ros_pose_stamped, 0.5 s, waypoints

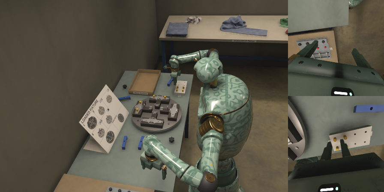R 377 -515 930, -1 0 -100, 0 -100 0, 28. L 341 451 1045, 0 0 -100, -94 34 0, 110. Base. Camera 106 1190 2126, 25 -76 -61, -97 -24 -9
right_pose: {position: {x: 0.3770, y: -0.5149, z: 0.9297}, orientation: {x: -1.000, y: 0.000, z: 0.004, w: 0.001}}
right_gripper: {position: 0.0276}
left_pose: {position: {x: 0.3408, y: 0.4506, z: 1.0454}, orientation: {x: -0.573, y: 0.820, z: 0.000, w: 0.002}}
left_gripper: {position: 0.1100}
base: {forward: 0.0000, left: 0.0000, turn_left: 0.000}

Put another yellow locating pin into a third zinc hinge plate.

right_pose: {position: {x: 0.3645, y: -0.5529, z: 0.9123}, orientation: {x: -1.000, y: 0.001, z: 0.005, w: -0.001}}
left_pose: {position: {x: 0.3406, y: 0.4510, z: 1.0452}, orientation: {x: -0.573, y: 0.820, z: 0.000, w: 0.002}}
base: {forward: 0.0001, left: 0.0006, turn_left: -0.001}
